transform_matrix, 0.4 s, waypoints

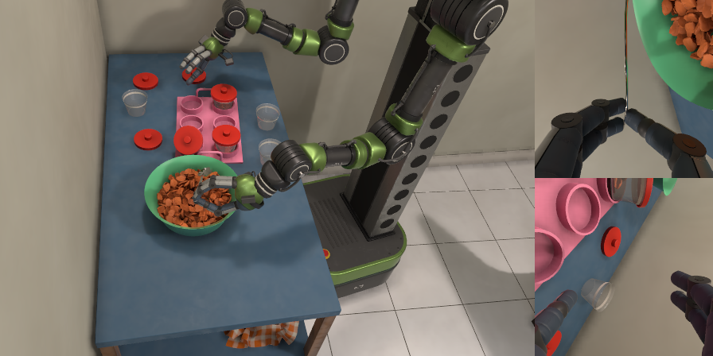R 595 -248 927, 79 42 -45, 21 50 84, 100, tips 0 -59 146, 12 57 147, -12 58 147. L 698 263 958, 94 -29 -19, -5 43 -90, 0, tips 0 9 144, 12 -5 146, -12 -5 146. Base. Camera 886 944 1839, -31 -59 -75, -93 35 11
right matrix: -0.579 0.206 0.789 0.595 0.755 0.501 0.423 -0.248 -0.308 0.841 -0.445 0.927; gripper: 0.100; thumb: 0.000 -0.059 0.146; index: 0.012 0.057 0.147; middle: -0.012 0.058 0.147
left matrix: -0.347 -0.050 0.937 0.698 -0.854 0.430 -0.293 0.263 -0.388 -0.901 -0.192 0.958; gripper: 0.000; thumb: 0.000 0.009 0.144; index: 0.012 -0.005 0.146; middle: -0.012 -0.005 0.146
base: 0.000 0.000 0.000

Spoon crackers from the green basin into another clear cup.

right matrix: -0.249 0.331 0.910 0.634 0.962 -0.027 0.272 -0.256 0.115 0.943 -0.311 0.924; index: 0.012 0.058 0.147
left matrix: -0.348 -0.053 0.936 0.699 -0.853 0.432 -0.293 0.262 -0.389 -0.900 -0.195 0.959; thumb: 0.000 -0.016 0.129; index: 0.012 0.016 0.134; middle: -0.012 0.019 0.131
